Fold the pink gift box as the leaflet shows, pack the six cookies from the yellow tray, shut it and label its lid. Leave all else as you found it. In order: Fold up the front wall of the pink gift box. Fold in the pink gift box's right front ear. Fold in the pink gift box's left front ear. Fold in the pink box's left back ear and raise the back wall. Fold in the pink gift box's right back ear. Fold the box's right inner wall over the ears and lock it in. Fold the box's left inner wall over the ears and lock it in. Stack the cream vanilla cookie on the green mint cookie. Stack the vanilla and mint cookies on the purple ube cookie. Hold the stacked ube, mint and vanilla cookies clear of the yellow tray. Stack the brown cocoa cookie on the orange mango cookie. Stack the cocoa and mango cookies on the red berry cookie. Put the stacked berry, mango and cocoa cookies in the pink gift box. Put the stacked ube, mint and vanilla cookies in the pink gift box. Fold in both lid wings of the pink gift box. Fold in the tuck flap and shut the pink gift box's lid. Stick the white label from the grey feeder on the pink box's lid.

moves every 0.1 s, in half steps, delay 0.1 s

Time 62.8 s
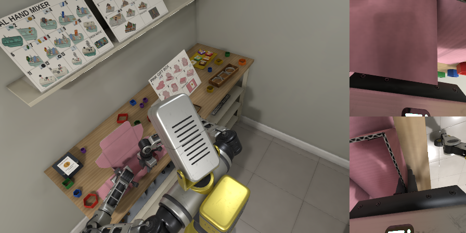C548 R431782401489599488574500433003e502725438 L387779395451576544433500426003e395724303

L499528502
L502528501494500492500
L505528497
L505526497494502492500
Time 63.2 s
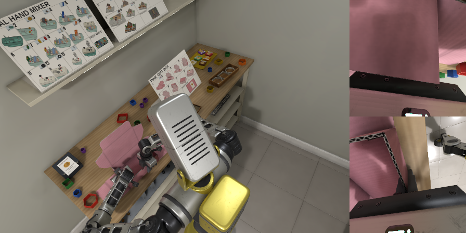C548 R431782401489599488574500433003e502725438 L388779395452577543433500425003e395724304

hold
hold
R502502501
R501478498501500498523
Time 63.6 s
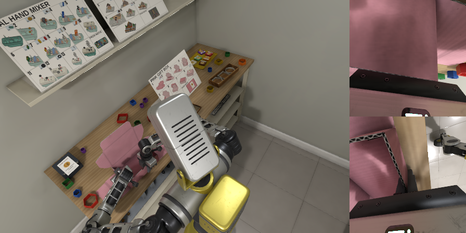C548 R431782401490599488574500433003e502725438 L388780395453578542433500426003e395723304

R502438501 L502524499
R504404507
R517410530495500503500 L502524499497500497500
R525428553490500507514
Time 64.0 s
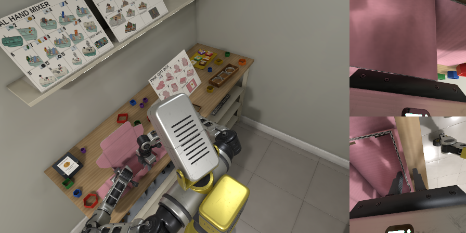C548 R432770401490599489574500433026e501720440 L388780395454578542433500426003e395723303

R534460578487500511500
R536490593484500512500
R538504602484500512500
R537506604486500513500
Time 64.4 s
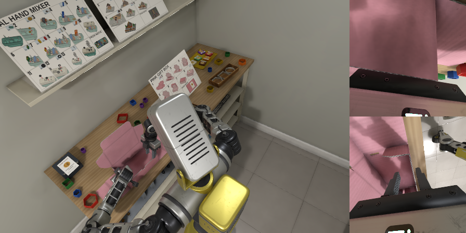C548 R438760416483596480574499433040e516717447 L388780395454578542433500426003e395723304

R536506603486500513500e573490512
R527512603484500514500
R501524600484500514500
R476542593484500514500
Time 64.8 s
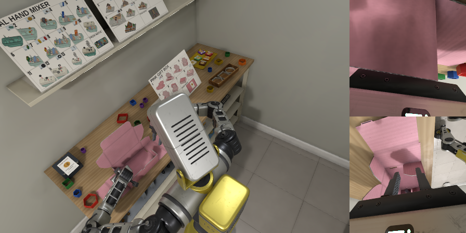C548 R446761438473591469574499433040e532715450 L388780395454578542433500426003e395723304

R456548583486500513500
R450550575489500511500
R452540537493500509500
R458526493497502503496
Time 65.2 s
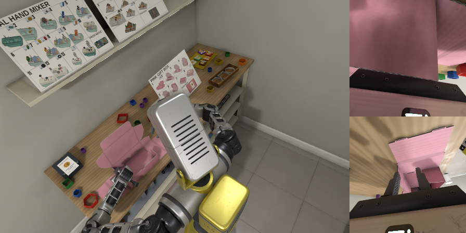C548 R439770456464584459575499433040e523719448 L388780395454578542433500426003e395723304

R464516467
R465514463
R478510469502512499500
R494506476501528498495e540504507
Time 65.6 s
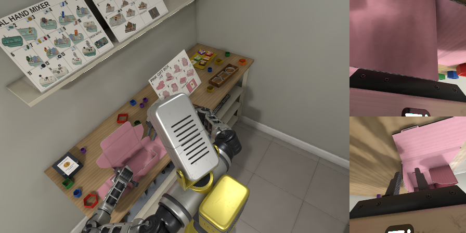C548 R431774452463583458574499433036e517722445 L388780395454578542433500426003e395723304

R507502483500536500500
R505502483500538500494
R500502484500538500500
R498502485500538500496
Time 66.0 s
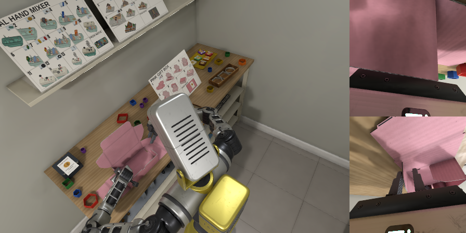C548 R431774447454583469556500417025e526723447 L388780395454578542433500426003e395723304

R498502485498538499500
R496500486498538499497
R494500486500538500500
R494500486501538498500
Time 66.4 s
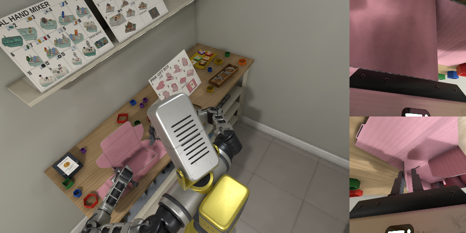C548 R431774444447583483531500405019e532723447 L388780395454578542433500426003e395723304

R492502485499538498500
R492502485499538498500
R491502487499538498500
R491502487501538498497
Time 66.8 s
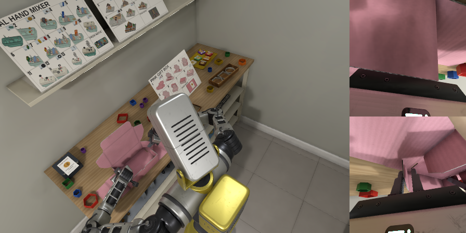C548 R430774441446584498503500400019e532725446 L388780395454578542433500426003e395723304

R494502492501526498500
R497502497
R498502501498502499500
hold
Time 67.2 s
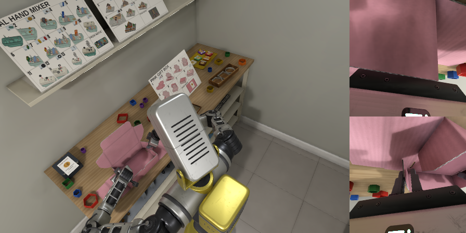C548 R429774439447584509484500401016e529727445 L388780395454578542433500426003e395723304

hold
hold
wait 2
R498504501
R496504501
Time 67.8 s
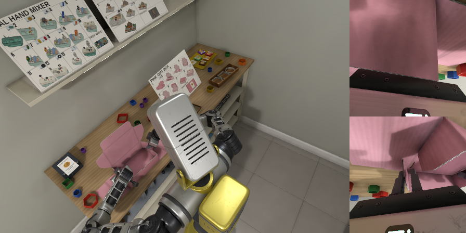C548 R429774439447584508484499401016e529727445 L388780395454578542433500426003e395723304

hold
hold
hold
R495502496501516498500
R493502490501532498500
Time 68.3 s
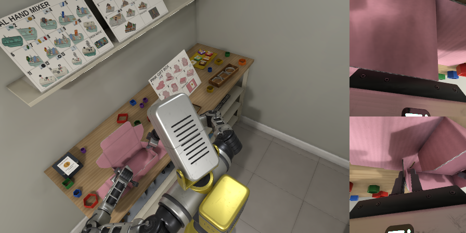C548 R429774439447584508484500401016e529727445 L388780395454578542433500426003e395723304

R491502487501538498500
R491502487499538498500
R489502489498538499500
R487504488500538500504
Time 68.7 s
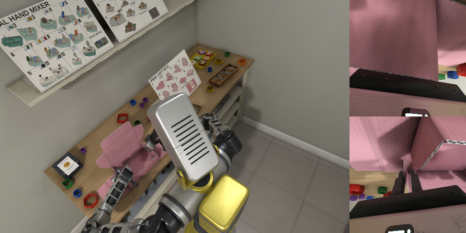C548 R428774437452585521459500409016e524731442 L388780395454578542433500426003e395723304

R487504488501538498500e458512480
R483504485501536498500e454510479
R474502480500522500500e454508479
R464502473500508500514e456506479
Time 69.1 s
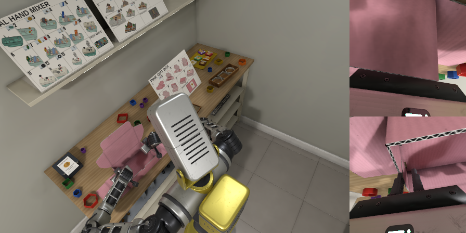C548 R425774434460585534436500423020e515734437 L388780395454578542433500426003e395723304

R455500477
R450500484500500500510
R455502498
R461502506
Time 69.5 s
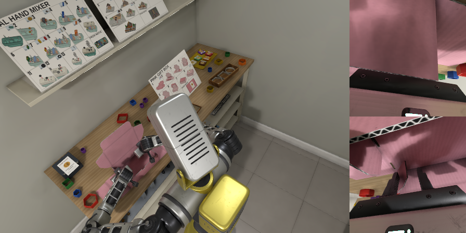C548 R417774429462585535433500426045e505735433 L388780395454578542433500426003e395723304

R475502509
R488498507
R504480501497498497500
R514458494492498492496
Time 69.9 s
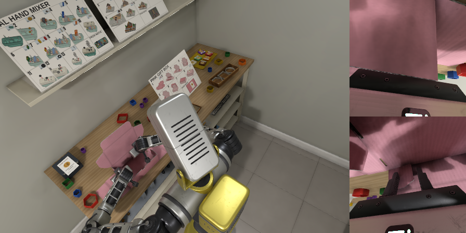C548 R411774430462585535433500426045e501734431 L388780395454578542433500426003e395723304

R521448491491500489500
R528452495489500489500
R550466522486500484500
R575480552483500481491e547480538
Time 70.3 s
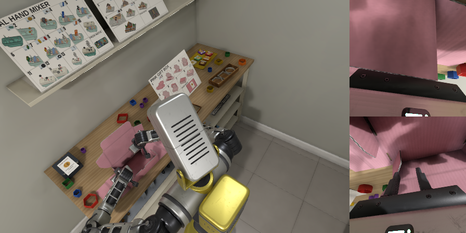C548 R416764428467590529433500426041e501730434 L388780395454578542433500426003e395723304

R587490566481502478500e561478542
R589494568481500478492
R587502568483500479500
R584514569485500479494
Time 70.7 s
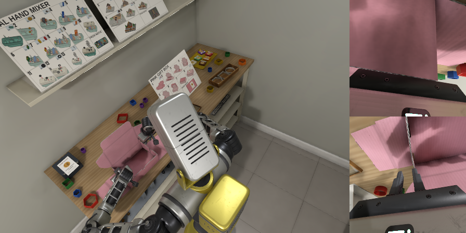C548 R433760440481597518433500426024e512726442 L388780395454578542433500426003e395723304

R584526569487502480500
R581534568488502482500
R570544561490500483500
R557552549492500485495
